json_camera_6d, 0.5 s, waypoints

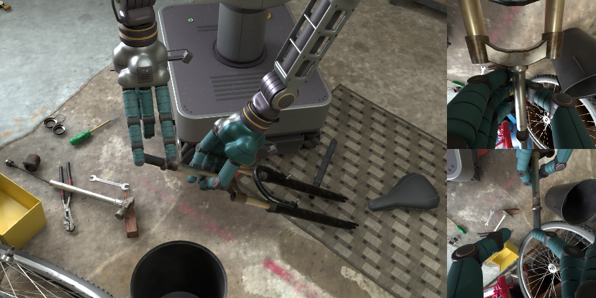R -200 -73 1245, -4 75 66, 26 65 -72, 49, tips 0 -40 232, 37 164 207, 0 37 235, -37 164 207. L -50 88 1372, -54 67 52, 18 69 -70, 0, tips 0 11 231, 37 -8 234, 0 -12 235, -37 -3 233. Camera 1402, 7 -64 -76
{"right": {"position": [-0.200, -0.073, 1.245], "rotation": [0.964, -0.142, 0.225, 0.262, 0.647, -0.716], "gripper": 0.049, "thumb": [0.000, -0.040, 0.232], "index": [0.037, 0.164, 0.207], "middle": [0.000, 0.037, 0.235], "ring": [-0.037, 0.164, 0.207]}, "left": {"position": [-0.050, 0.088, 1.372], "rotation": [0.825, 0.283, 0.489, 0.182, 0.687, -0.704], "gripper": 0.000, "thumb": [0.000, 0.011, 0.231], "index": [0.037, -0.008, 0.234], "middle": [0.000, -0.012, 0.235], "ring": [-0.037, -0.003, 0.233]}}

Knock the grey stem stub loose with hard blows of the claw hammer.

{"right": {"position": [-0.136, -0.013, 1.258], "rotation": [0.961, -0.150, 0.230, 0.272, 0.647, -0.712], "gripper": 0.049, "thumb": [0.000, -0.040, 0.232], "index": [0.037, 0.164, 0.207], "middle": [0.000, 0.037, 0.235], "ring": [-0.037, 0.164, 0.207]}, "left": {"position": [-0.049, 0.085, 1.369], "rotation": [0.826, 0.284, 0.486, 0.178, 0.687, -0.705], "gripper": 0.000, "thumb": [0.000, -0.005, 0.223], "index": [0.037, 0.001, 0.230], "middle": [0.000, 0.000, 0.230], "ring": [-0.037, 0.004, 0.230]}}
